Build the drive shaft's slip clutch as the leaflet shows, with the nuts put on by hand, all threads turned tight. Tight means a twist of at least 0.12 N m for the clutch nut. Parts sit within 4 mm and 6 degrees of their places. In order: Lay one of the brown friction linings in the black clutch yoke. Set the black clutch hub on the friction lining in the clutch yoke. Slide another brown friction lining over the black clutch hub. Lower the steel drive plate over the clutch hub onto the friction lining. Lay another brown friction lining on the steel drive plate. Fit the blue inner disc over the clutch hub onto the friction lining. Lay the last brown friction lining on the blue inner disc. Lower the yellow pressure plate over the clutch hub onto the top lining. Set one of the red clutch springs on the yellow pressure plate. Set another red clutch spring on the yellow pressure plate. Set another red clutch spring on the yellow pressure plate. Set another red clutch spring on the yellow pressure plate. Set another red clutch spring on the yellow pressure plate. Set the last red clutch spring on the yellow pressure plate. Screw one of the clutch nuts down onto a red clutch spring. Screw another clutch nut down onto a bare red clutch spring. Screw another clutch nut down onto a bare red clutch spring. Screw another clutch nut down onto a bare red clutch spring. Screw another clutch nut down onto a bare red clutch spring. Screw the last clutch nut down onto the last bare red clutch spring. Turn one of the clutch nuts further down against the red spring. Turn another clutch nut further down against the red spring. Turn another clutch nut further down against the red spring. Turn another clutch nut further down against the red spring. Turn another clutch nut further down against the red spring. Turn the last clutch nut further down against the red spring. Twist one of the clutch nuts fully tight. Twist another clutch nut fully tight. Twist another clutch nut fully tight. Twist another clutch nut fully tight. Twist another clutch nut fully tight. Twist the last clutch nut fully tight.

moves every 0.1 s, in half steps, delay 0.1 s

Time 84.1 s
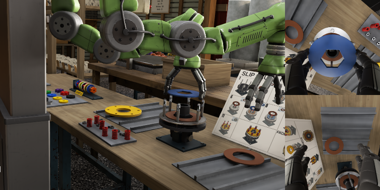C513 R599554485500600500415500448126t518426646i518574647m482574647r482426646e526508466 L541560532500600499407500537114t519565648i518435648m482436648r482564648e469524536

L497536501i504559496m504558495r504442496e491512500
L497548501i504559496m504558495r504442496
L497554501i504559496m504558495r504442496
L497550501i504559496m504558495r504442496
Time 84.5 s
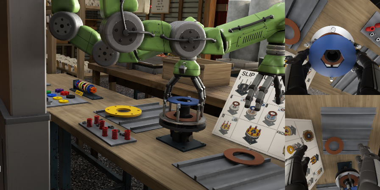C513 R599553485500600500415500448126t518426646i518574647m482574647r482426646e526508466 L541569532499600499407500537114t519565648i518435648m482436648r482564648e467529536

L497542501i504559496m504558495r504442496
L497526501i504559496m504558495r504442496
L497514501i504559496m504558495r504442496
Li504559496m504558495r504442496
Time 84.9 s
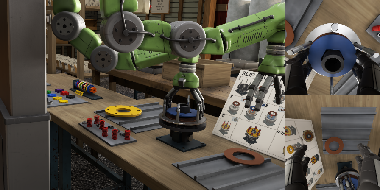C513 R599554485500600500415500448126t518426646i518574647m482574647r482426646e527508466 L541577532500600499407500537114t519565648i518435648m482436648r482564648e466532537

Li504559496m504558495r504442496
Li504559496m504558495r504442496
Li505559496m504558495r505442496
L497498501500500500500t497461501i505559496m505558495r505442496
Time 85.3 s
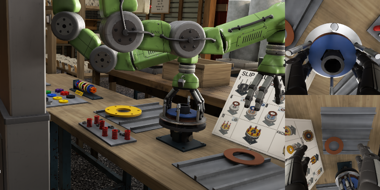C513 R599554485500600500415500448126t518426646i518574647m482574647r482426646e527508466 L541577532500600499407501537114t519565648i518435648m482436648r482564648e466532537

Li505559496m505558495r505442496
L497498501i505559496m505558495r505442496
Li505559496m505558495r505442496
L497496501500500500500i505559496m505558495r505442496
Li505559496m505558495r505442496
Li505559496m505558495r505442496
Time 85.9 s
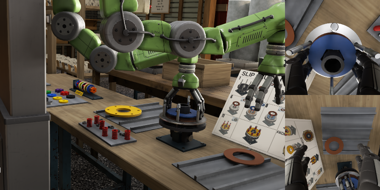C513 R599554485500600500415500448126t518426646i518574647m482574647r482426646e527508466 L541577532501600499407501536114t519565648i518435648m482436648r482564648e466532537

Li505559496m505558495r505442496
L497500501t498473503i503543502m503542501r503459502
Lt499492502i501512503m501512503r501488503
Lt500501500i500499500m500499500r500501500
Lt500501500i500499500m500499500r500501500
Lt500501500i500499500m500499500r500501500
Lt500501500i500499501m500499501r500501501
Lt500502500i500498501m500498501r500502501
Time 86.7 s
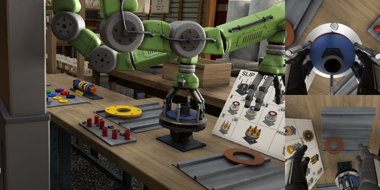C513 R599554485500600500415500448126t518426646i518574647m482574647r482426646e527508466 L541577532501600499407501536120t519568648i518432648m482433647r482568648e466532537

hold
Lr500499500
Lt500502500i500500499m500499500r500500499
Lm500499499
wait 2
R490524510 L496474500502500501500t500502499i500497499m500496499r500504499
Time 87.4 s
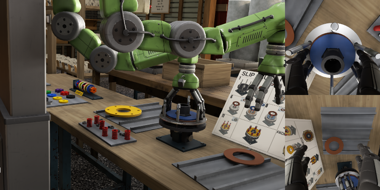C513 R599554485500600500415500448126t518426646i518574647m482574647r482426646e527508466 L541577532501600499407501536126t519572648i518430648m482430648r482569648e466532537

R480552519500498500500 L496444500i500496499
R472576525 L497418498t499502499r500504499
R468590532501498498500 L498406503500504500500
R467596534501498498500 L496426516500516500500
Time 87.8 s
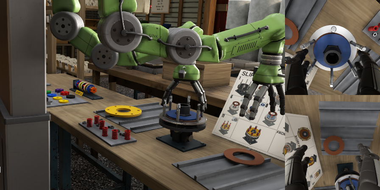C513 R595566490499600500415499447126t518426646i518574647m482574647r482426646e522517467 L541564532501600500407501537126t519574647i518427647m482427647r482573647e468525536

R468594532 L497454530500526500500
R474580525501498498500 L496478539499532502500
R484562516 L495492541501536503500
R491534508 L493498540502536501500
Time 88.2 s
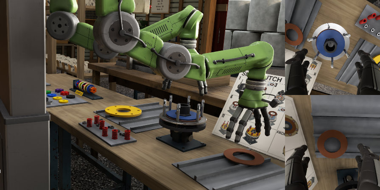C513 R590585495500600500416500445126t518426646i518574647m482574647r482426646e518525468 L541556538500600499416500555126t518574646i518427647m482426647r482573647e468519539

L494498538500536500500
L494498538500536500500
L496496539500536500500
L494498538500534500500
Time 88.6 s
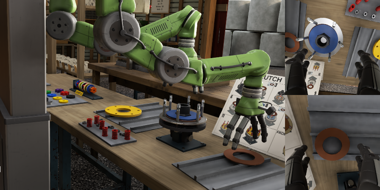C513 R589588496500600500416500445126t518426646i518574647m482574647r482426646e517526468 L540556547499600499435500576126t518574646i518427647m482426647r482573647e467517542

L495498541503534499500
L495498541503536499500
L494496538500536500500
L494496538500534500500
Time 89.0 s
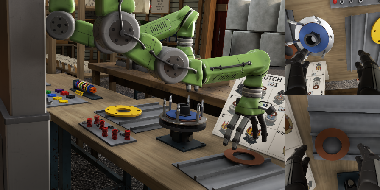C513 R589588496500600500416500445126t518426646i518574647m482574647r482426646e517526468 L539555555499600500457500590126t518574646i518427647m482426647r482573647e467515545

L494496538500534500500
L494498538500536500500
L496498539502536501500
L496498539502536501500
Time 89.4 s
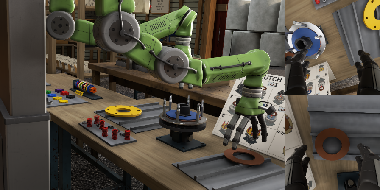C513 R589588496500600500416500445126t518426646i518574647m482574647r482426646e517526468 L539555564499600500483500599126t518574646i518427647m482426647r482573647e467513547

L494496538501536498500
L494496538501534498500
L493498540500534500500
L494498538500536500500
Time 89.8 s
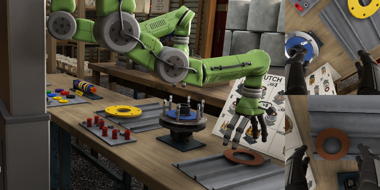C513 R589588496500600500416500445126t518426646i518574647m482574647r482426646e517526468 L538555572499600500510500600126t518574646i518427647m482426647r482573647e467511550

L496496539500536500500
L496496539502536501500
L494498538502534501500
L494498538501534498500
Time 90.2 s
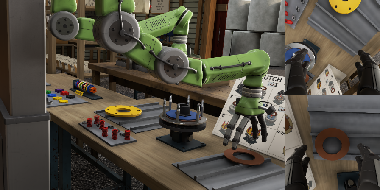C513 R589588496500600500416500445126t518426646i518574647m482574647r482426646e517526468 L538554581499600500536500593126t518574646i518427647m482426647r482573647e468508554

L494496538501536498500
L493496540500536500500
L494496538500534500500
L496498539501536498500
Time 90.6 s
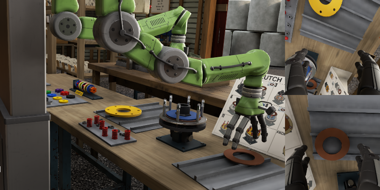C513 R589588496500600500416500445126t518426646i518574647m482574647r482426646e517526468 L537554590499600500560500580126t518574646i518427647m482426647r482573647e469506557

L496498539500536500500
L494496538500534500500
L495496536501534498500
L497498530503530499500
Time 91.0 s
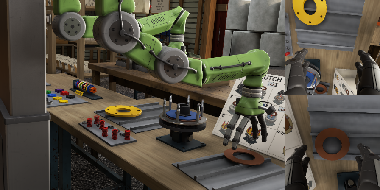C513 R589588496500600500416500445126t518426646i518574647m482574647r482426646e517526468 L536554598500600500579500562126t518574646i518427647m482426647r482573647e470503561

L496498523502522501500
L496498511
hold
L498498499501500498500
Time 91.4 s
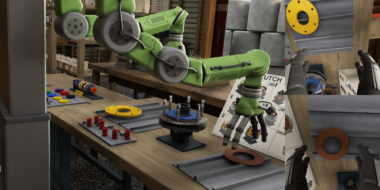C513 R589588496500600500416500445126t518426646i518574647m482574647r482426646e517526468 L536554603499600501586500550126t518574646i518427647m482426647r482573647e471502563

hold
L497498498500500500500
hold
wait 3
R497498501
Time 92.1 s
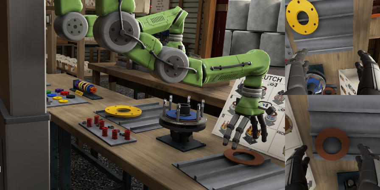C513 R589588496500600500416500445126t518426646i518574647m482574647r482426646e517526468 L536553602499600501586500550126t518574646i518427647m482426647r482573647e470502562

L499498497
hold
L498500499
hold
R498510499
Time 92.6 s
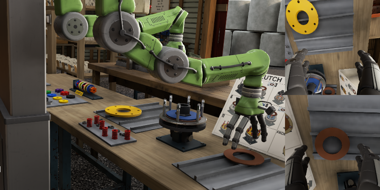C513 R589588496500600500416500445126t518426646i518574647m482574647r482426646e517526468 L536554602499600501586500550126t518574646i518427647m482426647r482573647e471503562

R498528499
R500540500
R500546500498500499500
R499542497
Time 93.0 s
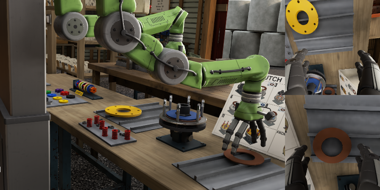C513 R590595496500600500416500445126t518426646i518574647m482574647r482426646e518528468 L536554602500600501586500550126t518574646i518427647m482426647r482573647e471503562

R498530499
R498516499
hold
hold
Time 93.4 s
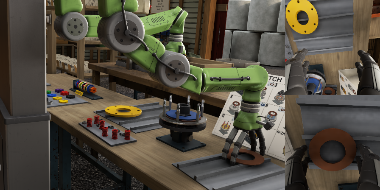C513 R590601496500600499416500445126t518426646i518574647m482574647r482426646e518529468 L536554602499600501586500550126t518574646i518427647m482426647r482573647e470503562

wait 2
Rt500506500i500495500m500495500r500505500
hold
Rt500505500i500495500r500505500
Rt500501501i500498501m500498501r500502501
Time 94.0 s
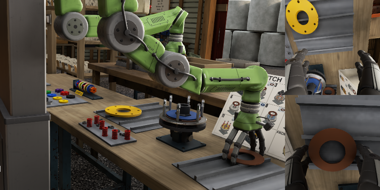C513 R590601496500600499416500445123t518431646i518570646m482570647r482431646e518529468 L536554602499600501586500550126t518574646i518427647m482426647r482573647e471503562

Rt500506502i500490503m500491503r500510503
Rt500511504i500482505m500483505r500517505
Rt500512503i500481504m500481504r500519504
Rt500512503
Ri500482504
Rm500483504
hold
R497486498
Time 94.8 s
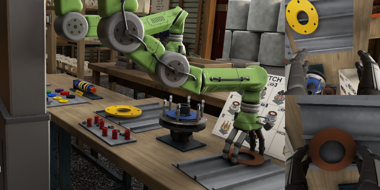C513 R590601496500600499416500445120t519432648i518568648m482568648r482432647e518529468 L536554602499600501586500550126t518574646i518427647m482426647r482573647e471503562

R496462500
R493434505
R485414510500498500500
R478404515
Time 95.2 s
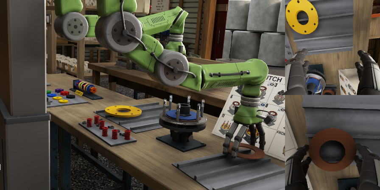C513 R589591497501600500416500445120t519432648i518568648m482568648r482432647e516526468 L536554602499600501586500550126t518574646i518427647m482426647r482573647e471502562

R474402517
R469402522
R466406524501498503500
R454418532501496503500
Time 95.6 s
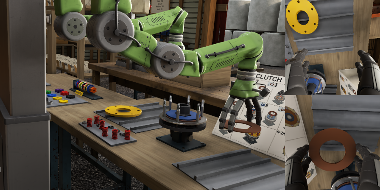C513 R583570501501600500417501445120t519432648i518568648m482568648r482432647e513520469 L536554602499600501586500550126t518574646i518427647m482426647r482573647e471502562

R441438543499496502500
R429460552499496502500
R419480557499496502500
R416492558499496502500
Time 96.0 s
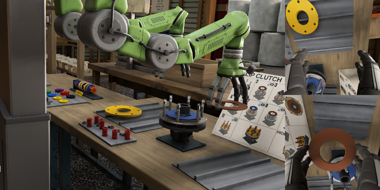C513 R570559510501600500418500442120t519432648i518568648m482568648r482432647e506517470 L536554602499600501586500550126t518574646i518427647m482426647r482573647e471502562

R415496560502496501500
R418500559502496501500 L498498499
R418500559501496503500
R425498551501496503500e477492508 Le502502501
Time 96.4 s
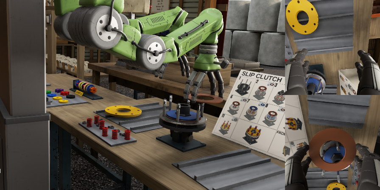C513 R552558523501600500420500440120t519432648i518568648m482568648r482432647e498519472 L536554602499600501586500550126t518574646i518427647m482426647r482573647e471502562

R441498540502496501500e483488506 Le502504501
R460500526
R482500511
hold
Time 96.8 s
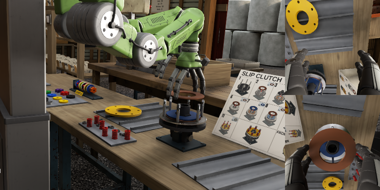C513 R541558531500600500421500438120t519432648i518568648m482568648r482432647e495517472 L536554602500600501586500550126t518574646i518427647m482426647r482573647e471503562

hold
hold
hold
hold
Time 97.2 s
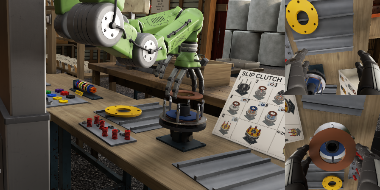C513 R541558531500600500421500438120t519432648i518568648m482568648r482432647e495517472 L536554602499600501586500550126t518574646i518427647m482426647r482573647e471503562

R498506499
R498514499
R498522499
R498528499
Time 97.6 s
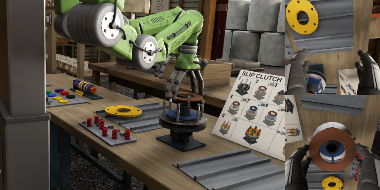C513 R541561531500600500421500438120t519432648i518568648m482568648r482432647e495519472 L536554602500600501586500550126t518574646i518427647m482426647r482573647e471503562

R498540499
R499550497
R499550497
R498544499
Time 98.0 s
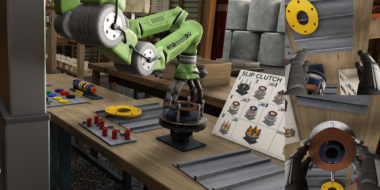C513 R541572531500600500421500438120t519432648i518568648m482568648r482432647e495524471 L536554602500600501586500550126t518574646i518427647m482426647r482573647e471503562

R498532499
R498520496
R498508496
R498502499
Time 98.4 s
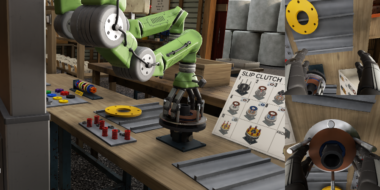C513 R541577531500600500421500438120t519432648i518568648m482568648r482432647e494527471 L536554602499600501586500550126t518574646i518427647m482426647r482573647e471503562

hold
hold
Rt499508502i501486503m501487503r501513503 L496518491497502498500t500496500i500503500m500503500r500497500
R499498497t500503500i500495501m500496501r500504501 L492542482491506495500t500491500i500508500m500508500r500491500
R499496497t500499500i500501500m500501500r500499500 L485564473488508493500t500487500i500512500m500511500r500488500
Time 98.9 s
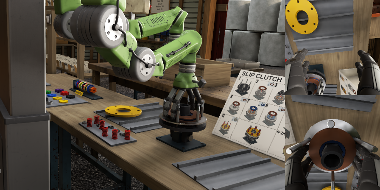C513 R541577532500600500421500438121t519432647i518568647m482568648r482432647e494527471 L536557601500600499587500549126t518572647i518428647m482428647r482572647e469506562

R498490499t500499500i500501500m500501500r500499500 L483578470486510492500t500489500i500511500m500511500r500489500
R498470499t500498500i500502500m500501500r500498500 L482584467486510492500t500492500i500511500m500511500r500489500
R498446499t500498501 L484580468486510492500t500495500i500511500m500511500r500489500
R500422500500502500500t500498500r500498500 L486566471488508493500t500496500i500511500m500511500r500489500
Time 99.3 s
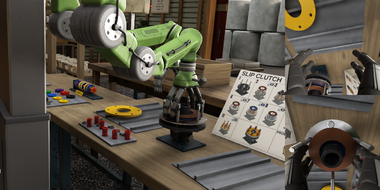C513 R541572531500600501421500438126t519429647i518571647m482570648r482429647e495524471 L533573594505599488590500543100t518558647i518443647m482442647r482557647e464515560

R501412507501504503500t500498500i500502500m500502500r500498500 L490548481491506495500t500495500i500511500m500511500r500489500
R510432531506512506500m500503499r500498500 L494526490495504497500t500493500i500511500m500511500r500488500
R518460557511520509500i500502500m500503499 Lt500492500i500511500m500511500r500488500
R524482571515526511500r500499500 Lt500491500i500511500m500511500r500488500
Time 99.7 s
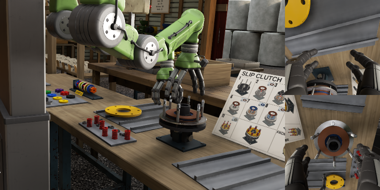C513 R542557536497600504417500444126t519427647i518573647m482572647r482427647e500517477 L531582591508598482592500539080t518552647i518456647m482455647r482544647e462519559

R523494573516526509500 Lt500491500i500512500m500512500r500489500
R520500562515522506500 Lt500491500i500505500m500505500r500495500
R514500545514516503500m500501500 Lt500491500i500505500m500505500r500495500
R504498521508510502500 Lt500489500i500503500m500504500
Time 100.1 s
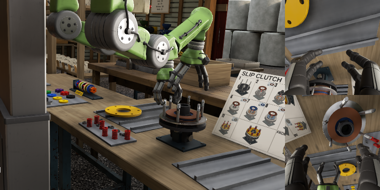C513 R547556551492599514409499458126t519427647i518574647m482573647r482426647e506519485 L532582591508598482592500539058t518541647i518466647m482466647r482533647e462519559

R500498504504504500500 Lt500493499i500514497m500514497r500486497
Lt500499500i500502500m500502500r500499500
Lt500498500i500501500m500501500r500499500
R498500499 Li500495501m500495501r500506501
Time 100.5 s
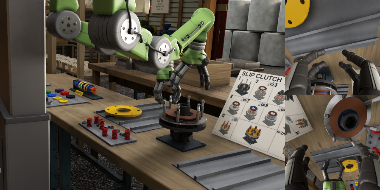C513 R548556553492598517408500461126t519427647i518574647m482574647r482426647e506520485 L531582591508598482592500539044t518533646i518474646m482473646r482526646e462519559

Lt500497500
B498503503
Lr500501500 B493513513
B486527525
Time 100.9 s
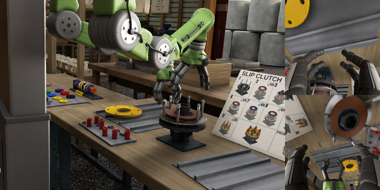C513 R547556554492598518408500461126t519427647i518574647m482574647r482426647e504520488 L530582592507598483592500540045t518531647i518470647m482470647r482530646e459519561

B480539537
B476546544
B473549548
R496498500 B474548546
